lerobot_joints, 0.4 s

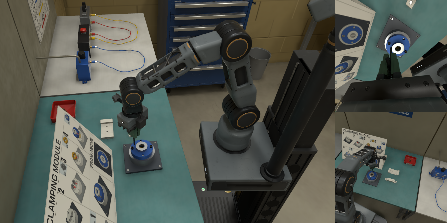R joints -12 12 110 0 58 -127, 457 82 151, 0 0 -100, -65 -76 0, 5. Torso joints 505. Base. Camera 390 777 903, -5 -73 -68, -100 3 4
{"j1.pos": -11.7, "j2.pos": 12.0, "j3.pos": 110.1, "j4.pos": -0.2, "j5.pos": 57.8, "j6.pos": -127.4, "grip.pos": 5, "t1.pos": 505.0, "forward.pos": 0.0, "left.pos": 0.0, "turn_left.pos": 0.0}

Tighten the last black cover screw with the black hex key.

{"j1.pos": -11.6, "j2.pos": 13.9, "j3.pos": 108.3, "j4.pos": -0.2, "j5.pos": 57.8, "j6.pos": -166.7, "grip.pos": 0, "t1.pos": 505.0, "forward.pos": 0.0, "left.pos": 0.0, "turn_left.pos": 0.0}
